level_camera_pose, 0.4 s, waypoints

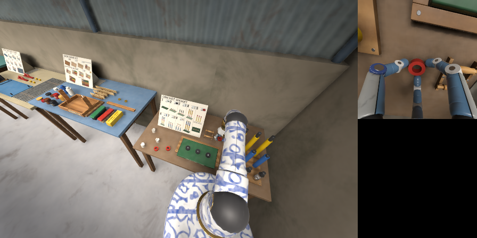R 362 899 571, 0 100 0, -76 0 66, 42, tips 0 -30 146, 25 14 147, -24 14 147. Base. Camera 918, 0 75 66, 100 0 0
R590725393500600500424500566042t500500500i500500500m500500500 B500500500

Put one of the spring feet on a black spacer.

R590724393500600500424500566060t500492500i509505500m492505500
